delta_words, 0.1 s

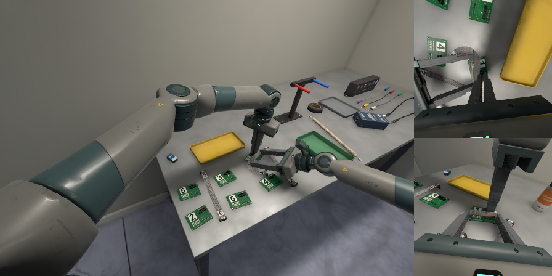R 221 591 535, -67 49 55, 63 0 77, 79. L 210 575 570, 1 100 0, -77 0 63, 5. Camera 1460, 0 66 75, 100 0 0

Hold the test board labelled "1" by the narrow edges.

R down 3 tipaway 0 close 6 L left 1 down 1 tipaway 0 close 4
